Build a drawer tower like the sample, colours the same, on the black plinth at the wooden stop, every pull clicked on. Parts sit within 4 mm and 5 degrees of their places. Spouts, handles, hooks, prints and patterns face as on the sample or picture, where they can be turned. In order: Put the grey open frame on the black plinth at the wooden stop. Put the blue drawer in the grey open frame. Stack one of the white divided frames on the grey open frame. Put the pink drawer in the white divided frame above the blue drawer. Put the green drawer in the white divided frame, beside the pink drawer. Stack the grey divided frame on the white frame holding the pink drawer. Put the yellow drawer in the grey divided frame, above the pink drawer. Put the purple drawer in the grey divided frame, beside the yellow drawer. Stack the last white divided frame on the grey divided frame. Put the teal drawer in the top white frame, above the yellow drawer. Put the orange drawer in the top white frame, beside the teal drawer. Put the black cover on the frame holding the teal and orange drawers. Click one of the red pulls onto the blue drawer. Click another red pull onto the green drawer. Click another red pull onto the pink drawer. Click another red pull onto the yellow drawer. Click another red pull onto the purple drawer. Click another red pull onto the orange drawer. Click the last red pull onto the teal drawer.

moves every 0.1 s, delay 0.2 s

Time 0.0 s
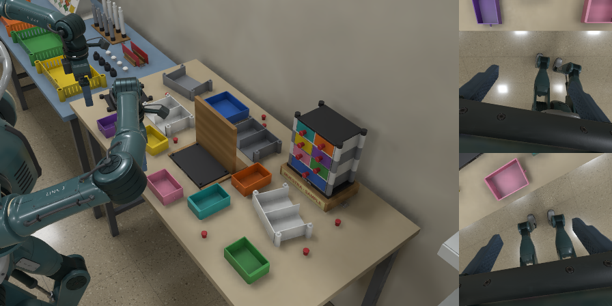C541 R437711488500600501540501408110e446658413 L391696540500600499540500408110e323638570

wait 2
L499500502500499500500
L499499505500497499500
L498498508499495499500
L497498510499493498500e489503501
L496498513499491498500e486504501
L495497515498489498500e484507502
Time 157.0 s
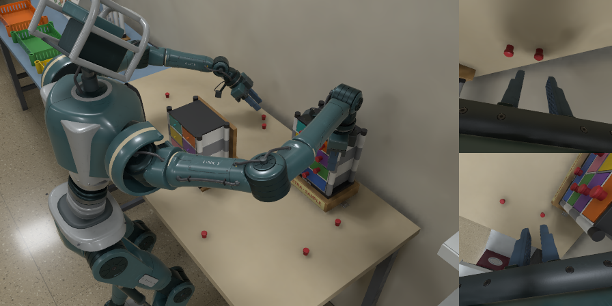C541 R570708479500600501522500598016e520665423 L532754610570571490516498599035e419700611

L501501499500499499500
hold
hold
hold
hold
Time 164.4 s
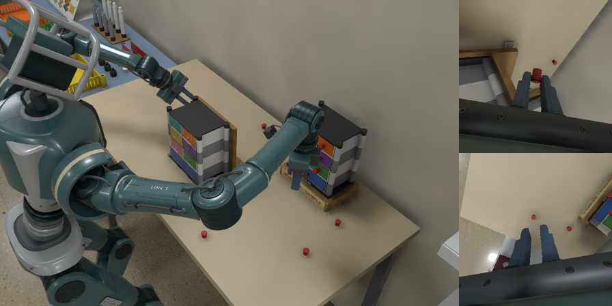C541 R544708460500600501522500598016e494666405 L470736585568573506556442559016e362683603

L474496480507506504500
L463496472510508507500
L456496465514512511500e489487499
L454497461517516516500e499481499
L456498458519522520500e515478496
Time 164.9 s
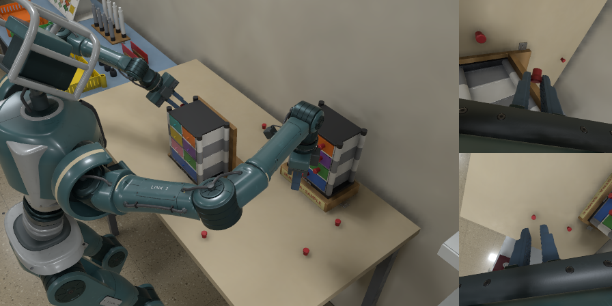C541 R544708460500600501522500598016e494666405 L459735577565576508564440548016e356682603

L463501456521526523500
L476506457523530521500
L490511457524533517500
L505521457525533510500
L516529457525531504500e582499464
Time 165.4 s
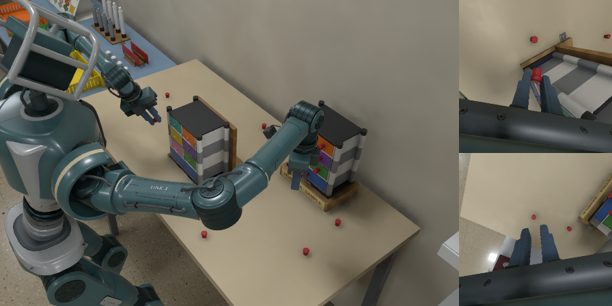C541 R544708460500600500522500598016e494666405 L438735555542589517591459493016e367671601

L522535460523526499500e578510457
L525538464520522497500e568520451
L526538469519519497500
L526533476517516498500
L521522487513512500500
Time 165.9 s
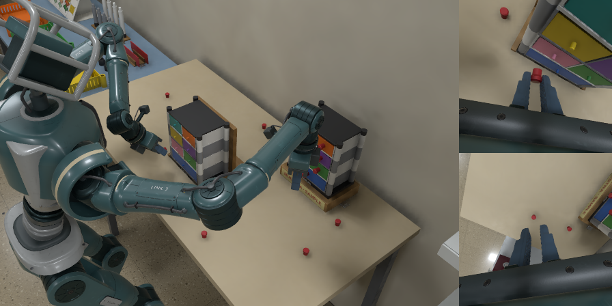C541 R544708460500600500522500598016e494666405 L446751533548581533573483434016e409673581

L514511497509508502500
L507505501
hold
L500500500500500500500
hold
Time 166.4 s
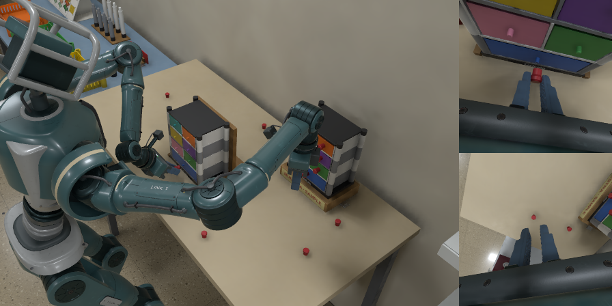C541 R544708460500600501522500598016e494666405 L456762527556573540559499419016e421678567

L500500500
L501500501
L502500503
L502500503500500501500
L502500503
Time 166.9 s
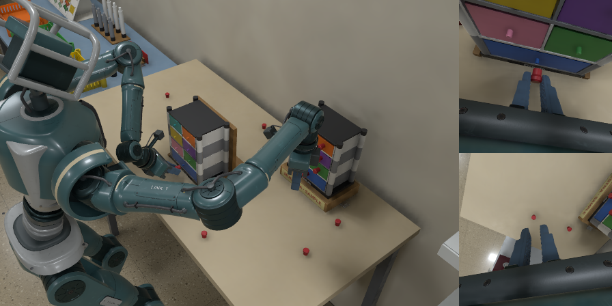C541 R544708460500600501522500598016e494666405 L457762528556573540559499419016e421678567

L503500503
L504500504
L505500504
L505500504
L504500503
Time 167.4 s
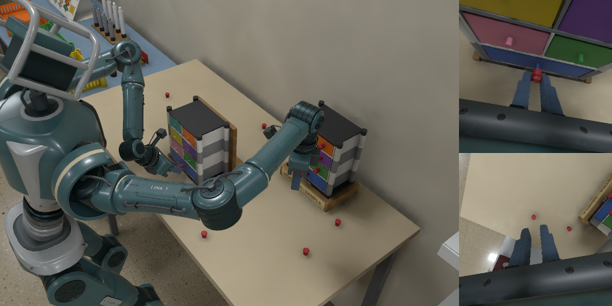C541 R544708460500600501522500598016e494666405 L458762530555573540559500419016e420678568

L503500502
hold
hold
L503500503
L505500504
L507500505
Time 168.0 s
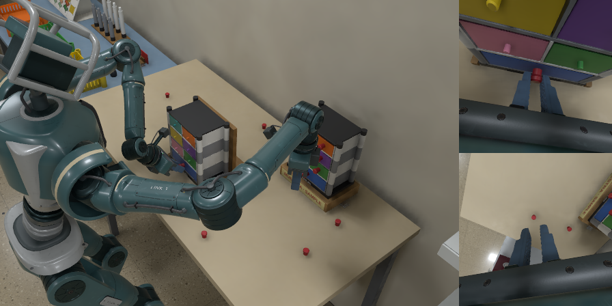C541 R544708460500600501522500598016e494666405 L460762530555574539558500419016e420677569

L508500506
hold
hold
L506500505
L505500504
L504500503
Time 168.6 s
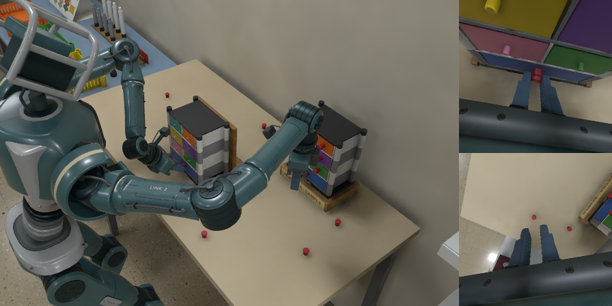C541 R543708460500600501522499598016e494666405 L460762531554575539558500419016e419677569

L502500502
hold
hold
hold
R504505502501498499519 L502499502500500499515
